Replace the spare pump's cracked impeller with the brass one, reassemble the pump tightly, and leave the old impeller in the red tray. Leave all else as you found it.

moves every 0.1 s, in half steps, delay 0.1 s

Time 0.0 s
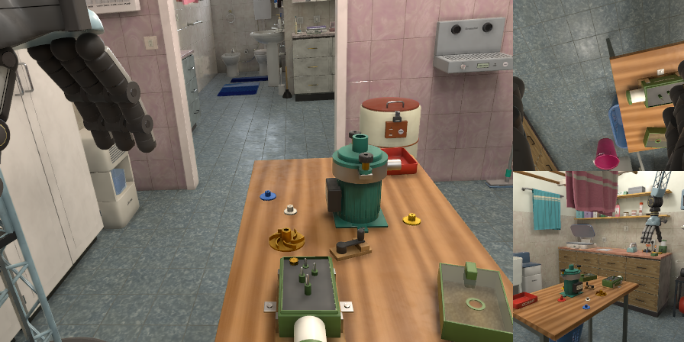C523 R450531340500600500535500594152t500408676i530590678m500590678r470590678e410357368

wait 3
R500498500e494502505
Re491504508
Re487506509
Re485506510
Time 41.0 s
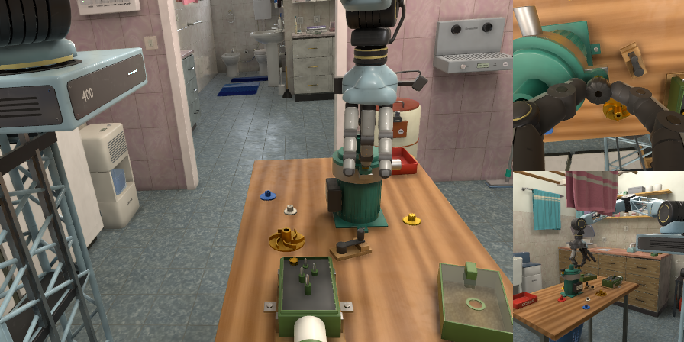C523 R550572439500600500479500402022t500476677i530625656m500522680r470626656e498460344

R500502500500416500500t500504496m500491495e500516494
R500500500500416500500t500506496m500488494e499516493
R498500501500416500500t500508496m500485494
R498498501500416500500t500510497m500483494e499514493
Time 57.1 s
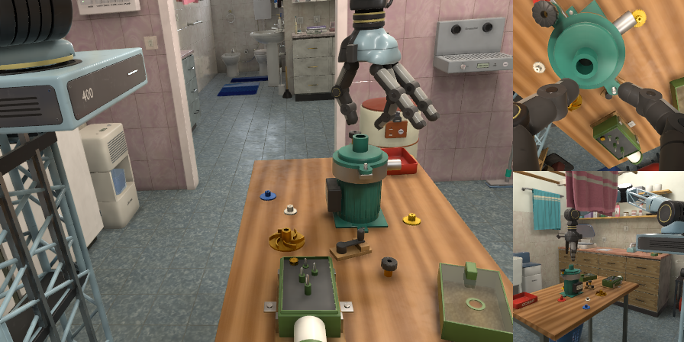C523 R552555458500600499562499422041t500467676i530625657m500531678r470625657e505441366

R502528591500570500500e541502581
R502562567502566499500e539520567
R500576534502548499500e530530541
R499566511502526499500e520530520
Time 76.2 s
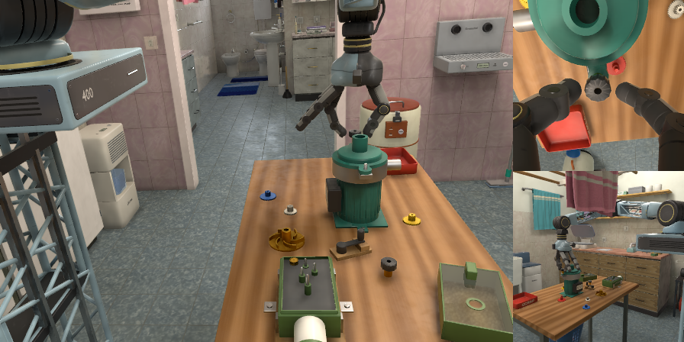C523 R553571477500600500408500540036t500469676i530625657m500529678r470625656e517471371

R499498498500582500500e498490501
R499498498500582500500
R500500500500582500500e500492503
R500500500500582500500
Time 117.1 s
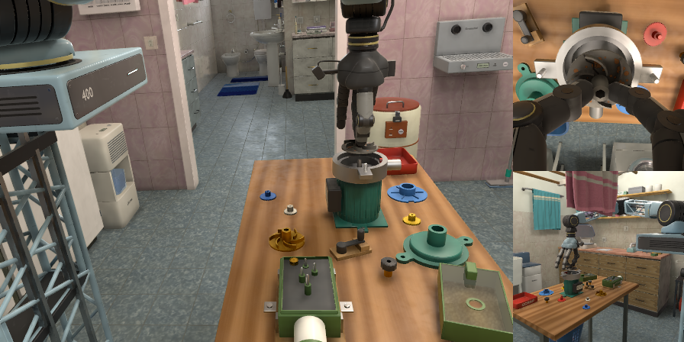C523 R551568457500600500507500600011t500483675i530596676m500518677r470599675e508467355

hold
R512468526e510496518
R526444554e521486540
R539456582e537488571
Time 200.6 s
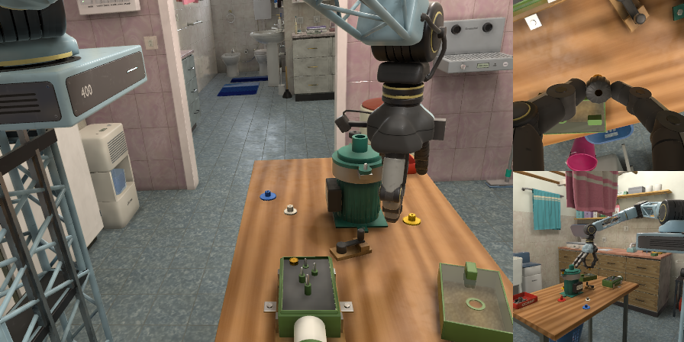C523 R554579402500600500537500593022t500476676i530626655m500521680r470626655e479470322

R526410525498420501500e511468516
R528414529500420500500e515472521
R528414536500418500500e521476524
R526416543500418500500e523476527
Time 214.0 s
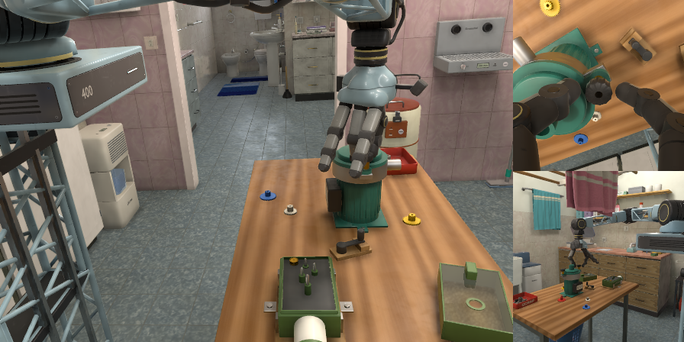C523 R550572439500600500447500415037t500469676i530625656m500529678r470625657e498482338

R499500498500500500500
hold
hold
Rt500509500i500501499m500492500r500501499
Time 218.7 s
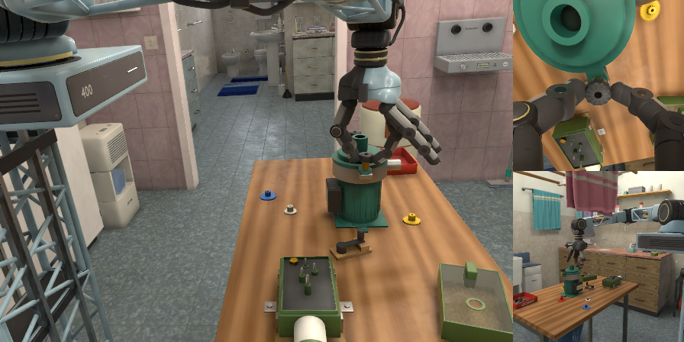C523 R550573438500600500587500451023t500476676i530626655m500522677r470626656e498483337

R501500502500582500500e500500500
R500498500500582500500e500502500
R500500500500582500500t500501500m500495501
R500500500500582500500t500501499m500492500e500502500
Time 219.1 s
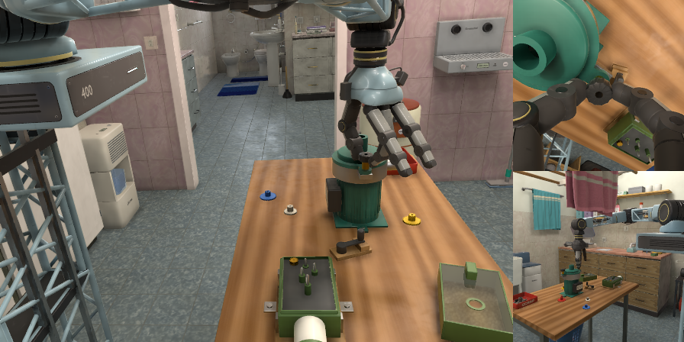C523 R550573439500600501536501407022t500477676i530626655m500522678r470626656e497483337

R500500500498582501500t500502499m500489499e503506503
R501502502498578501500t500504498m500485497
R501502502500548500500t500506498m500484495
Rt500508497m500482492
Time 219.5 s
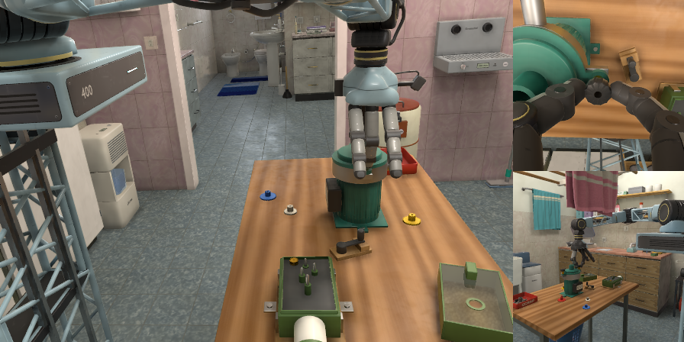C523 R550573438500600500486500401023t500475676i530626655m500521680r470626656e498483338

R501500502500502500500
Re501506502
Rt500504499m500497498
Rt500506499m500495497
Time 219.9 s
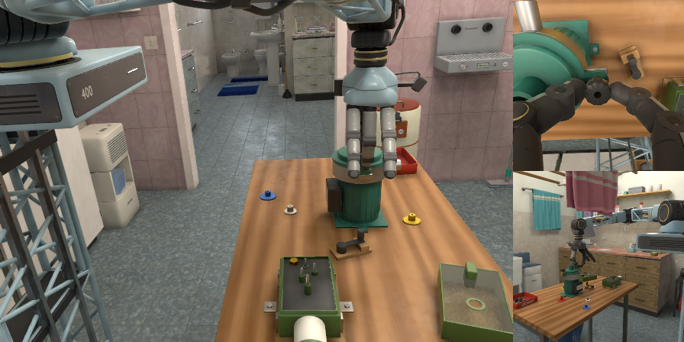C523 R550573438500600500483500401022t500475676i530626655m500521679r470626656e498483338

Rt500505500m500495498
Rt500501500m500497500
R500500500500498500500t500499500m500498500
Rt500498500m500499500
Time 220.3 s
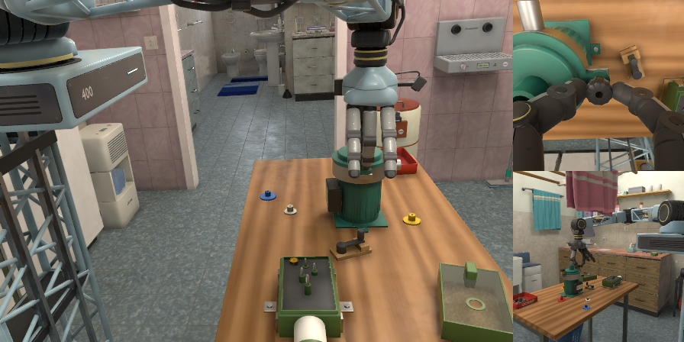C523 R550573439500600500484500401024t500476676i530626655m500523679r470626656e498484338

R500502500500496500500t500498500
R500500500500482500500t500497500m500500499
R500500500500464500500t500495500m500502500e500500500
R498500501500444500500t500491499m500507499e500504500
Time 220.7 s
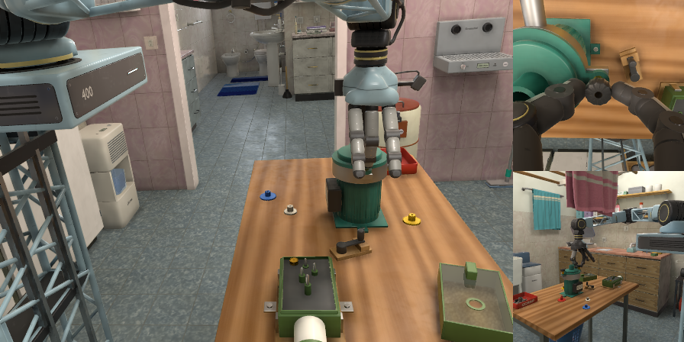C523 R550572438500600500493500400026t500474676i530626655m500524679r470626656e498483338

R498500501500428500500t500490500i500499501m500508499r500499501
R500498500500420500500t500491500m500505499e500496500
R500498500500420500500t500493500m500501500e500502500
R500498500500420500500t500501500m500499500e499502498
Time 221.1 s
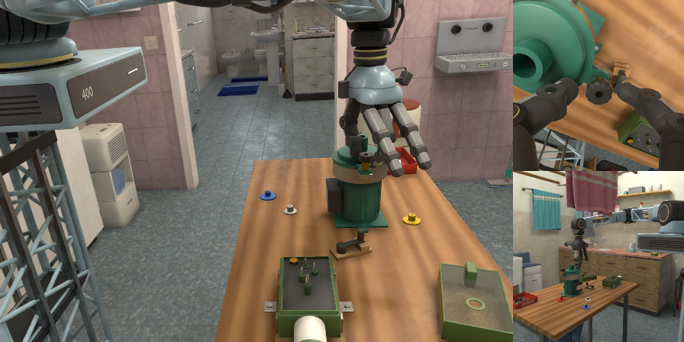C523 R550572439500600500552500415043t500464676i530625656m500530678r470625656e498483338

R500498500500420500500t500504500e500498500
R500498500500420500500t500505500m500499500e500498500
R500498500500420500500e500498500
R499500498500420500500t500502500e499500498
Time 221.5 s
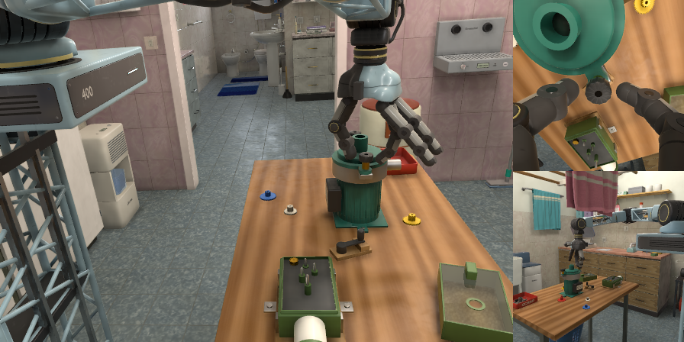C523 R550572439500600500588500453039t500467676i530625656m500529678r470625657e498483338

R500498500500420500500e499500498
R500498500501418502500e500500500
R500498500501418502500e500500500
R500498500500420500500e500498500
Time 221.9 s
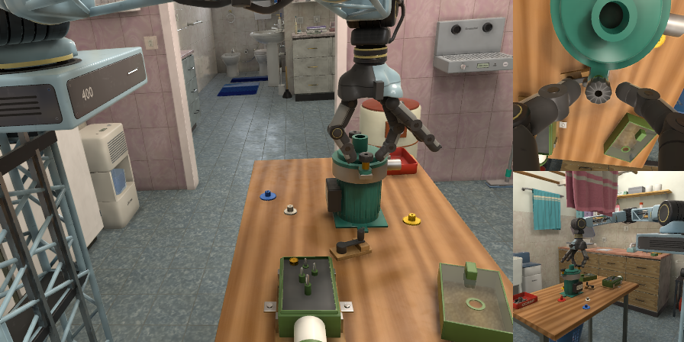C523 R550572439500600500599500512037t500469676i530625656m500529678r470625657e498483338

R499500498500420500500e500500500
R500498500500420500500e500500500
R500500500500420500500e500500500
R500500500500420500500e500500500
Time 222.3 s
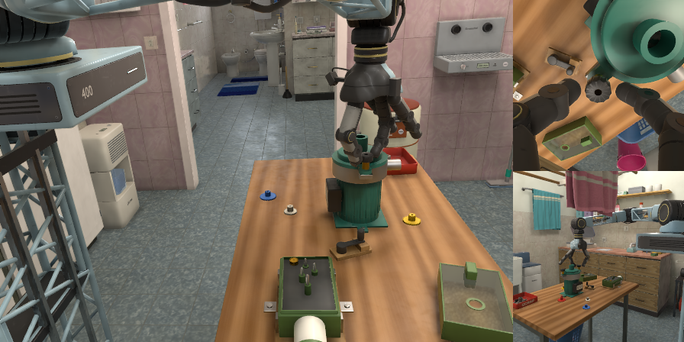C523 R550572439500600500570500572037t500469676i530625656m500529678r470625657e498483338

R500498500500420500500e500498500
R500498500500420500500e500500500
R500500500500420500500e500500500
R500500500500420500500e500500500
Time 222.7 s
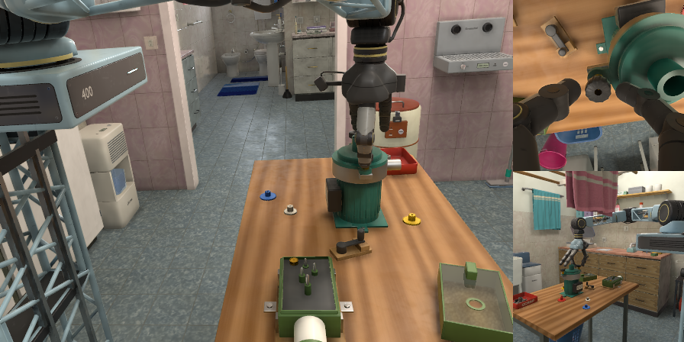C523 R550571439500600500516500599037t500469676i530625656m500529678r470625657e498483338

R500500500500420500500e500500500
R498502501500420500500e501500502
R500502500500420500500e501502502
R500500500500418500500e500500500
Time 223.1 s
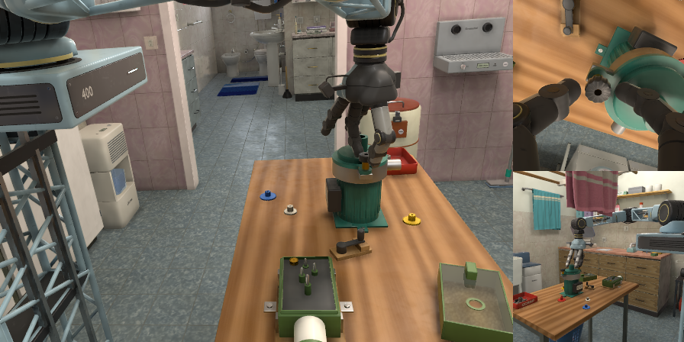C523 R550571439500600500464500593036t500469676i530625656m500528678r470625657e498483337

R500500500500420500500e500500500
R500500500500420500500e500502500
R500500500500420500500
R500502500500420500500e501502502
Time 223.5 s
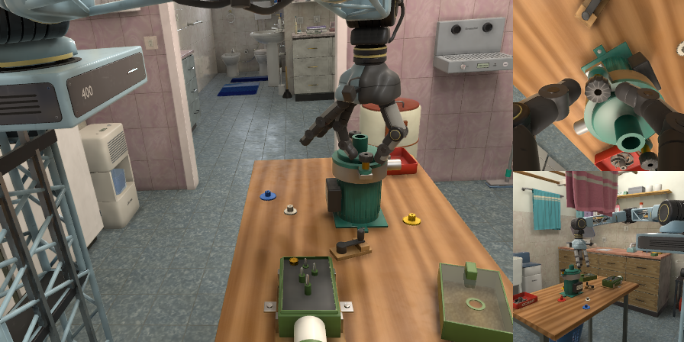C523 R550572439500600500413500550036t500469676i530625656m500528678r470625657e498483337

R500500500500420500500
R500502500500420500500e500502500
R500500500500420500500e500502500
R500502500500420500500e500504500
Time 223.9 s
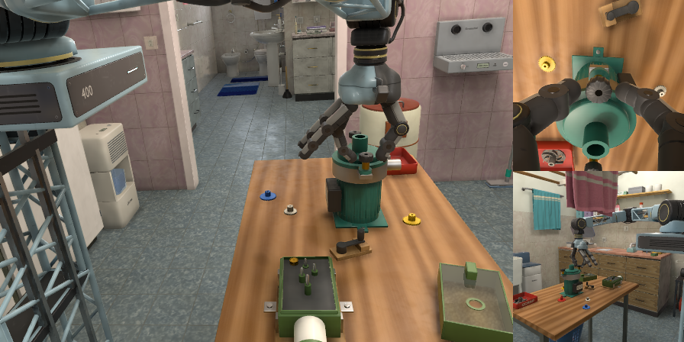C523 R550572439500600500400500499036t500469676i530625656m500528678r470625657e498483338

R500500500500420500500e500502500
R500502500500418500500
R500502500500418500500e500498500
R500502500500420500500e500504500
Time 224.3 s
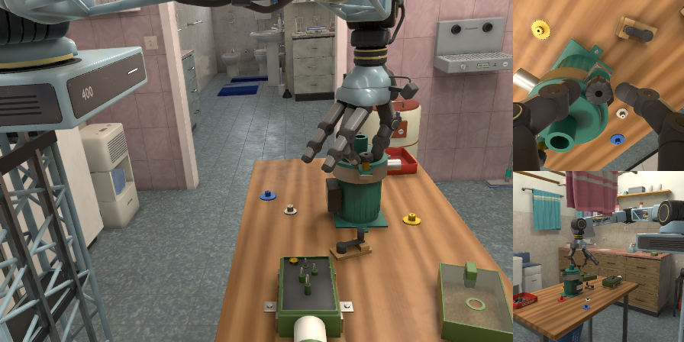C523 R550572438500600500419500442036t500469676i530625656m500528678r470625657e498483338

R500500500500430500500
R500500500500460500500
Re500504500
hold
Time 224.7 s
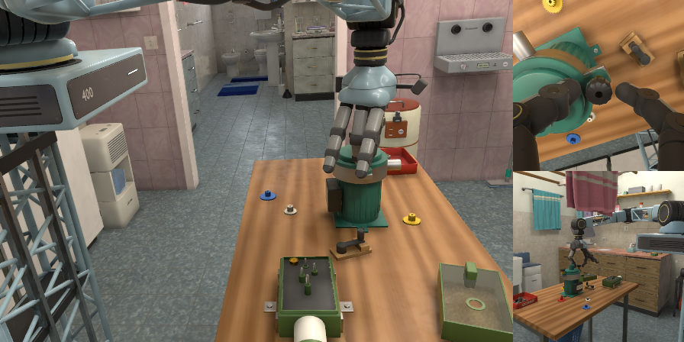C523 R550572439500600500448500414036t500469676i530625656m500528678r470625657e498482338

hold
Rt500504500i500501499m500490500r500501499
Rt500509500
hold
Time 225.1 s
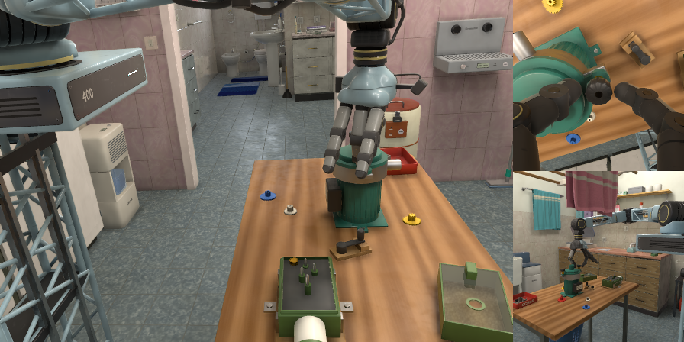C523 R550573439500600500448500415031t500470676i530625656m500525678r470625656e498483338

Rt500506500m500493499
Rt500504500m500490498
Rt500506499m500486496
Rt500508499m500483495
Rt500509498m500481493
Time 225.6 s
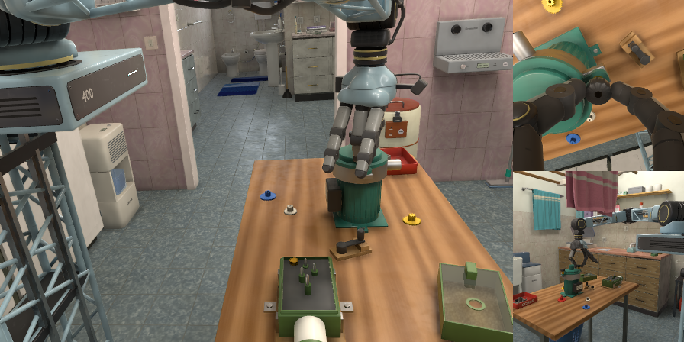C523 R550572438500600500448500415023t500475677i530626655m500521679r470626656e498483338

Rt500511497m500479492
Rt500512496m500477491
hold
hold
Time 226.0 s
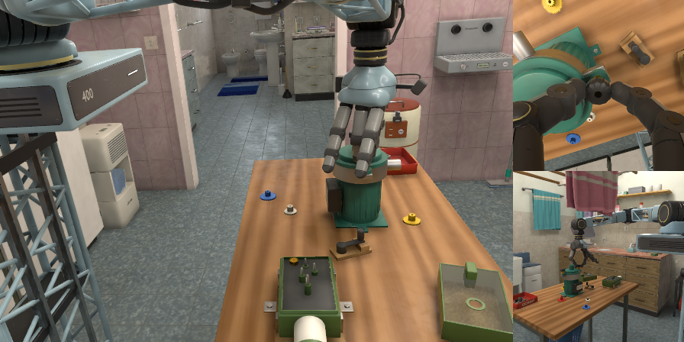C523 R550572438500600500448500415022t500476677i530626655m500521679r470626656e498483338

R500500500500534500500e500502500
R500500500500568500500
R500500500500582500500e500502500
R500500500500582500500
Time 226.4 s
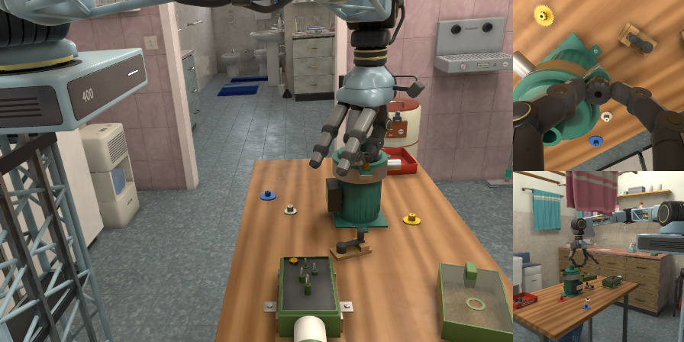C523 R550572438500600500419500442022t500476677i530626655m500521679r470626656e498483338

R500500500500582500500e500502500
R498500501500582500500
R500500500500584500500e500504500
R500500500500584500500t500502498m500496498
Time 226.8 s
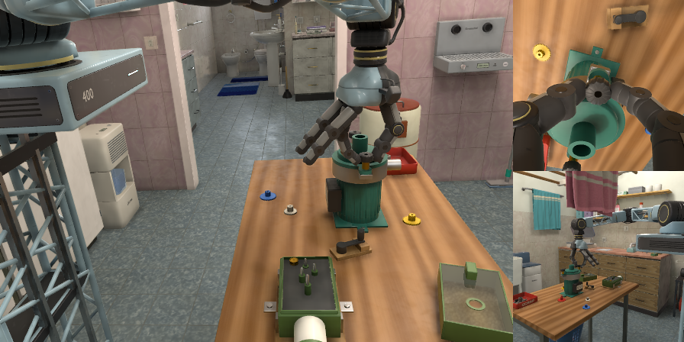C523 R550572438500600500400500492022t500476677i530626655m500521679r470626656e498483338

R500500500500582500500t500503498m500494497e500502500
R498500501500582500500t500505497m500492496
R500500500500582500500t500507497m500488495e500502500
R500500500500582500500t500510497m500486495e500504500
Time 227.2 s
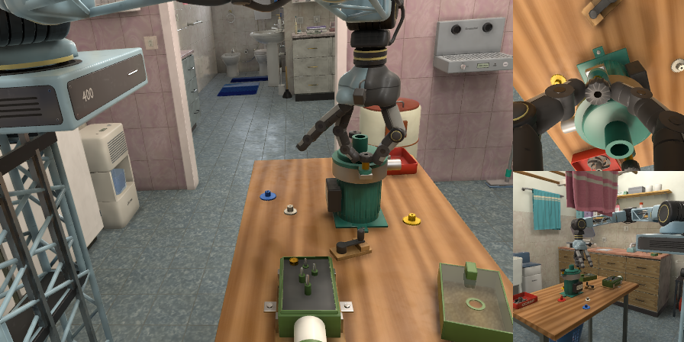C523 R550573439500600500419500558023t500475676i530626655m500521678r470626656e498483338

R500500500500582500500t500511496m500484494e500502500
R500498500500582500500e499496498
R498500501500582500500e500498500
R498500501500582500500t500502500m500497500e500500500
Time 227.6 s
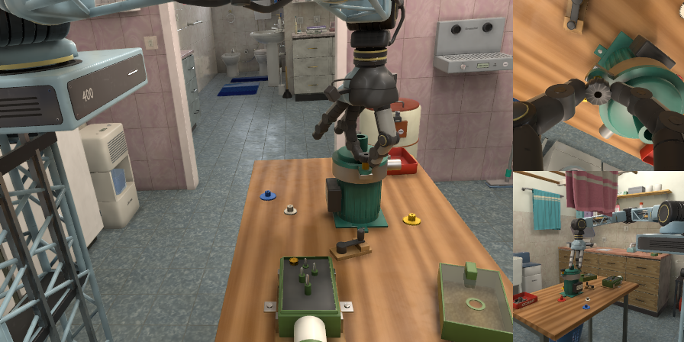C523 R550573439500600500461500592022t500476676i530626655m500521678r470626656e498483338

R500498500500582500500t500504501m500494500e500502500
R500498500500582500500t500505501m500492500
R500500500500582500500t500508500m500489498e500500500
R498502501500584500500t500510498m500486496
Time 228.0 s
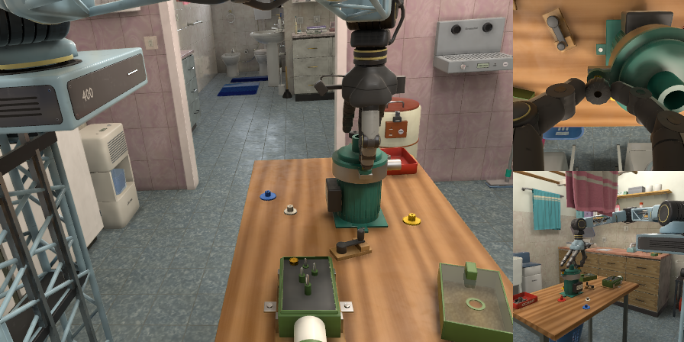C523 R550572439500600500521500598023t500475677i530626655m500522680r470626656e498482338

R500502500500584500500t500512496m500484494e500502500
R500502500500582500500e500502500
R500502500500582500500e500502500
R498502501500582500500t500502498m500497498e501502502
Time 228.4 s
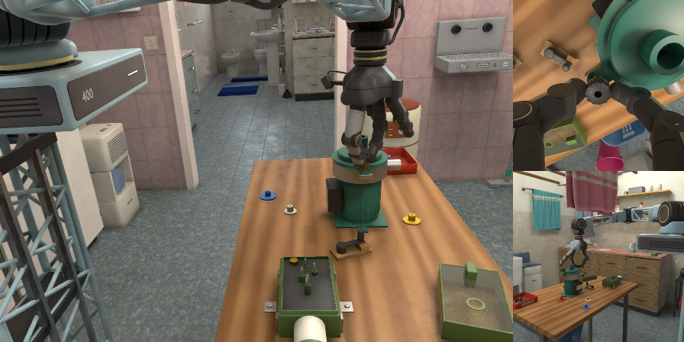C523 R550572439500600500579500561022t500476677i530626655m500521680r470626656e498482338

R500502503500582500500t500502496m500494496
R501502502500582500500t500503495m500492495e501500502
R500500500500582500500t500506495m500489494e500504500
R500498500500582500500t500508496m500487494e500502500
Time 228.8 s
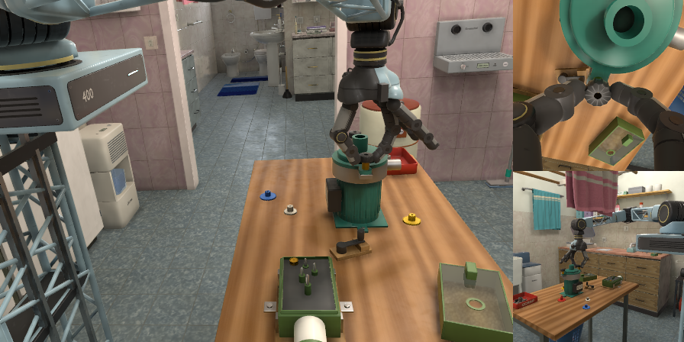C523 R550573439500600500599500511023t500475675i530626655m500521678r470626656e498482338

R500498500500582500500t500510498m500485495
R500498500500582500500e500498500
R500498500500582500500
R500498500500582500500e500500500
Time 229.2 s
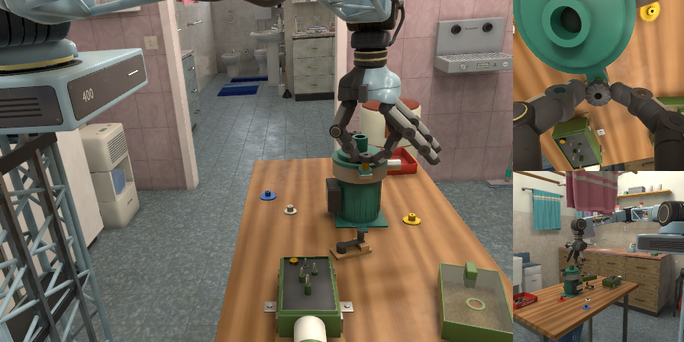C523 R550573439500600500583500445022t500476675i530626655m500521678r470626656e498481338

R500498500500582500500t500502501m500496501e500502500
R500500500500584500500t500503502m500494501e500500500
R500500500500584500500t500504502m500491500e500498500
R498502501500582500500t500506501m500487498e500500500
